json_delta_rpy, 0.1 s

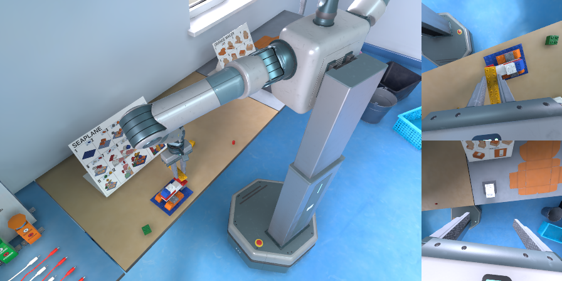R 414 -438 550, 0 0 -100, 0 -100 0, 128. L 226 507 115, -1 0 -100, -6 100 0, 31. Base. Camera -468 846 1168, 54 -40 -74, -59 -80 0

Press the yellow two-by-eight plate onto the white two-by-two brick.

{"left": {"position": {"x": -8.4, "y": 10.7, "z": -5.2}, "rotation": {"roll": 0.2, "pitch": -0.1, "yaw": 2.1}, "grip": 0.00}}
